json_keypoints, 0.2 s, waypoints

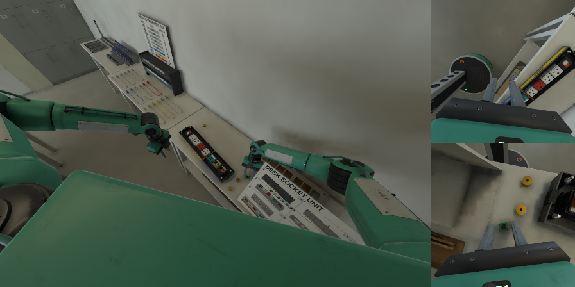R 498 -89 32, -42 5 -91, 12 99 -1, 37. L 429 357 234, 0 -1 -100, 99 -13 0, 29. Base. Head 14 55. Camera 126 19 857, 55 14 -82, 24 -97 0
{"right": {"points": [547.8, -94.9, 140.6, 494.2, -117.4, 31.8, 501.2, -61.1, 31.5]}, "left": {"points": [429.2, 357.6, 354.1, 453.1, 353.8, 234.0, 404.8, 360.0, 234.1]}, "base": [0.0, 0.0, 0.000], "head": [0.246, 0.962]}

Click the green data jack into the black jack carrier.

{"right": {"points": [547.8, -94.3, 139.6, 494.4, -116.8, 30.8, 501.4, -60.5, 30.5]}, "left": {"points": [429.3, 357.5, 354.0, 453.2, 353.9, 233.9, 404.8, 360.1, 234.0]}, "base": [-0.1, -0.1, 0.000]}
